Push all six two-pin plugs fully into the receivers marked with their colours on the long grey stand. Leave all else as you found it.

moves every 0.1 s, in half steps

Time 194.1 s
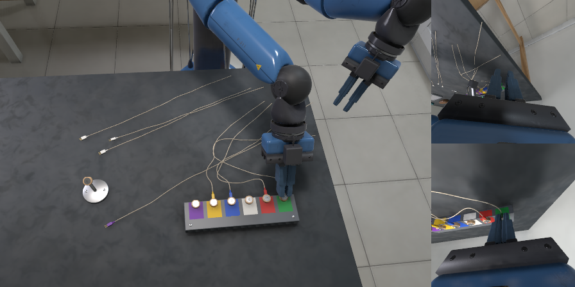C561 R543663312506577437600500510005e491604411 L575645357473591468577500436014e565630442

R500500500498500499509
hold
hold
hold
R500498500
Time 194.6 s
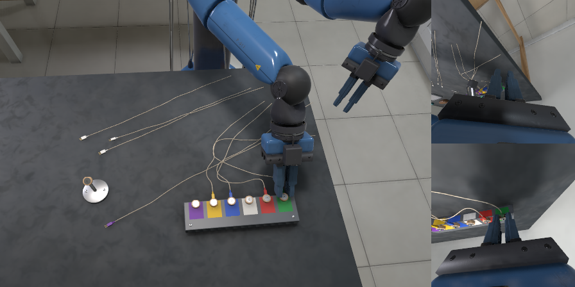C561 R543663312506577436600500510014e491604412 L575645357473591468577500436014e565630442

R499496502
R497488510
R491478516499502502500
R462476510499512502500
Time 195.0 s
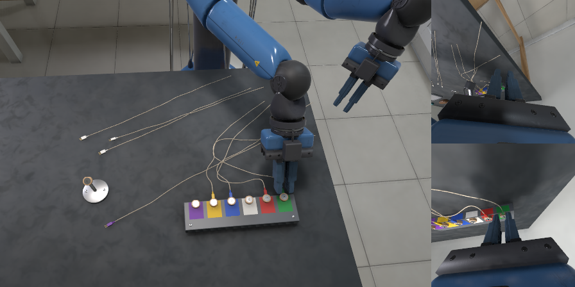C561 R542661314506577436600500509014e490607414 L575645357473591468577501436014e565630442

R428480497500522500500
R401490484500530500500
R386498478500534500500
R379500474500536500500
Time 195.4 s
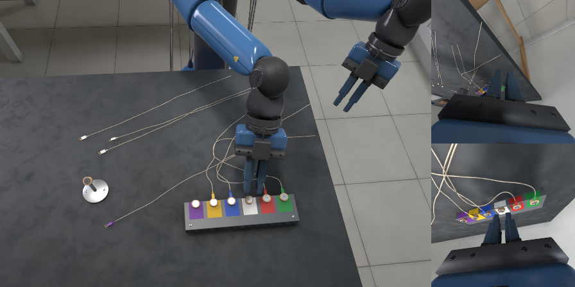C561 R521658311492577436599500488014e482612416 L575645357473591468577501436014e565630442

R379498474500538500500
R380498476500538500500
R380500476500538500500
R380502476499538502500
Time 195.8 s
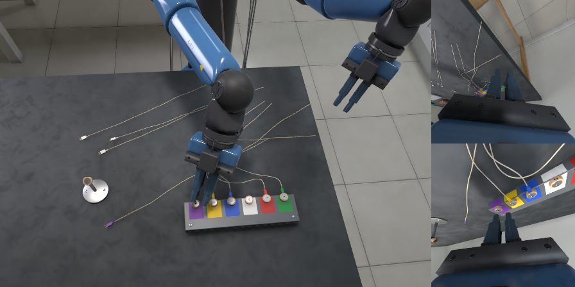C561 R494658305475577441592500460014e475612412 L575645357473591468577501436014e565630442

R380504476499536502500
R382508476500536500500
R386514478500536500500
R400516481500532500500
